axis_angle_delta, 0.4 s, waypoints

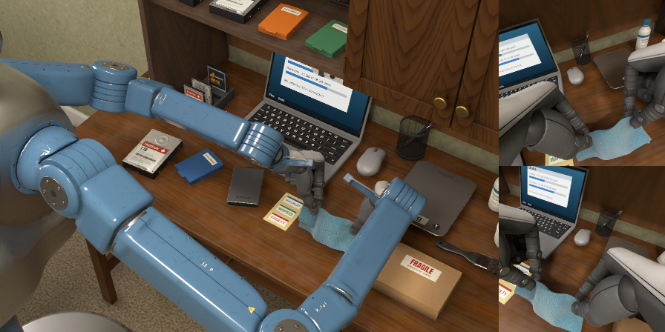R 583 -582 826, -19 37 -91, 98 10 -16, 0, tips 21 55 177, 23 74 179, 9 64 89, -14 61 79, -32 59 72. L 576 -467 834, -10 -33 -94, -99 -9 14, 0, tips 22 -55 177, 23 -75 179, 9 -64 89, -15 -61 79, -31 -60 72. Camera -465 -1047 2204, 56 42 -72, 58 -82 -3

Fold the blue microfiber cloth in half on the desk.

right position: 2.7 0.2 -2.8; rotation: -0.25 0.97 -0.07 4.8; thumb: 0.4 3.5 -1.5; index: 0.7 -3.6 -1.7; middle: 0.0 0.0 0.0; ring: 0.0 0.1 -0.1; little: 0.1 0.0 0.0
left position: 2.8 0.2 -2.8; rotation: -0.13 0.99 -0.01 5.8; thumb: 0.4 -3.6 -1.5; index: 0.7 3.6 -1.7; middle: 0.0 0.0 0.0; ring: 0.0 -0.1 0.0; little: 0.1 0.1 0.0
